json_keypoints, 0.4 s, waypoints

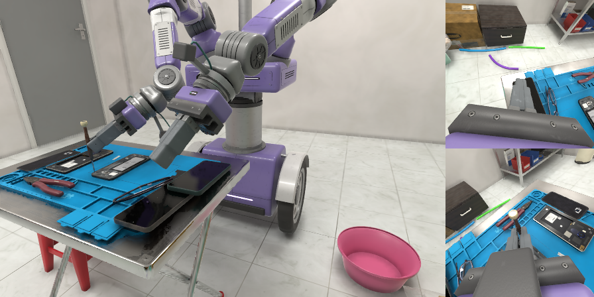R 661 -100 79, 66 -53 -53, -63 -78 -1, 8. L 753 169 121, 70 -31 -64, -40 -92 0, 0. Camera 1045 421 272, -84 -42 -35, -44 90 -4
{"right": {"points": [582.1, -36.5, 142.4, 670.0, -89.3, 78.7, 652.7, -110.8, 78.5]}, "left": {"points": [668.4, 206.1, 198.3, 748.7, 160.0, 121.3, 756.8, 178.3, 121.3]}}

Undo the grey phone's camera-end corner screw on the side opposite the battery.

{"right": {"points": [558.4, -83.0, 138.6, 658.9, -96.9, 73.6, 654.2, -116.3, 73.6]}, "left": {"points": [668.8, 206.0, 198.1, 749.0, 159.9, 121.0, 757.1, 178.4, 121.0]}}
